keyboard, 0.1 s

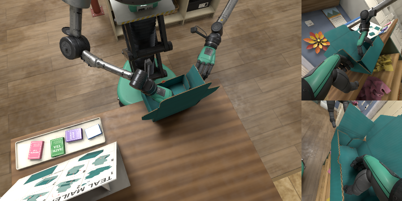R 65 781 312, 1 100 0, 98 -1 -19, 63, tips 14 7 124, 20 84 125, 4 85 125, -13 86 122, -28 88 109. L 223 736 427, -21 85 -48, 32 53 79, 46, tips 14 -16 124, 21 -77 125, 4 -77 125, -13 -78 122, -27 -80 109. Base. Camera 1598, 1 93 37, 100 -1 0

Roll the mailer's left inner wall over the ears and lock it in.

R> x3 L> d3 r3 s3 k2 e4 j1
